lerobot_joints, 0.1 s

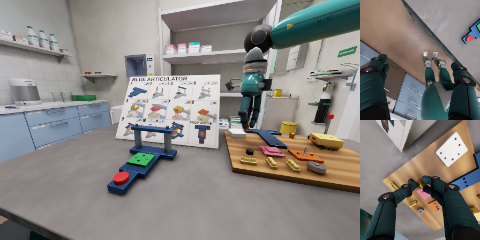R joints 83 90 -72 104 -81 82 -76, 445 -387 101, 0 0 -100, 33 -94 0, 9, tips 0 -14 145, 12 12 147, -12 13 147. L joints 104 78 -66 115 -69 98 -27, 398 228 232, 0 0 -100, 0 -100 0, 126, tips 0 75 145, 12 -74 147, -12 -74 147. Torso joints 467. Base. Head -24 14. Camera 193 -38 206, 88 -39 -25, -41 -91 0
{"right_j1.pos": 83.4, "right_j2.pos": 89.6, "right_j3.pos": -72.0, "right_j4.pos": 103.6, "right_j5.pos": -81.0, "right_j6.pos": 82.3, "right_j7.pos": -76.1, "right_grip.pos": 7, "right_thumb_x.pos": 0.0, "right_thumb_y.pos": -13.7, "right_thumb_z.pos": 145.2, "right_index_x.pos": 11.5, "right_index_y.pos": 11.7, "right_index_z.pos": 147.1, "right_middle_x.pos": -11.5, "right_middle_y.pos": 12.7, "right_middle_z.pos": 146.8, "left_j1.pos": 104.1, "left_j2.pos": 78.2, "left_j3.pos": -66.2, "left_j4.pos": 115.2, "left_j5.pos": -69.0, "left_j6.pos": 97.9, "left_j7.pos": -27.0, "left_grip.pos": 100, "left_thumb_x.pos": 0.0, "left_thumb_y.pos": 75.1, "left_thumb_z.pos": 145.4, "left_index_x.pos": 11.5, "left_index_y.pos": -74.1, "left_index_z.pos": 146.5, "left_middle_x.pos": -11.5, "left_middle_y.pos": -74.1, "left_middle_z.pos": 146.5, "t1.pos": 467.0, "forward.pos": 0.0, "left.pos": 0.0, "turn_left.pos": 0.0, "pan.pos": -24.0, "tilt.pos": 14.3}

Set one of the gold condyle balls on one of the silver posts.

{"right_j1.pos": 86.3, "right_j2.pos": 82.6, "right_j3.pos": -71.1, "right_j4.pos": 102.2, "right_j5.pos": -81.9, "right_j6.pos": 84.9, "right_j7.pos": -63.6, "right_grip.pos": 0, "right_thumb_x.pos": 0.0, "right_thumb_y.pos": -9.9, "right_thumb_z.pos": 143.7, "right_index_x.pos": 11.5, "right_index_y.pos": 8.2, "right_index_z.pos": 145.5, "right_middle_x.pos": -11.5, "right_middle_y.pos": 9.6, "right_middle_z.pos": 145.8, "left_j1.pos": 104.0, "left_j2.pos": 78.2, "left_j3.pos": -66.2, "left_j4.pos": 115.2, "left_j5.pos": -68.9, "left_j6.pos": 97.8, "left_j7.pos": -27.1, "left_grip.pos": 100, "left_thumb_x.pos": 0.0, "left_thumb_y.pos": 75.1, "left_thumb_z.pos": 145.4, "left_index_x.pos": 11.5, "left_index_y.pos": -74.1, "left_index_z.pos": 146.5, "left_middle_x.pos": -11.5, "left_middle_y.pos": -74.1, "left_middle_z.pos": 146.5, "t1.pos": 467.0, "forward.pos": -0.1, "left.pos": 0.2, "turn_left.pos": 0.0, "pan.pos": -24.0, "tilt.pos": 14.3}
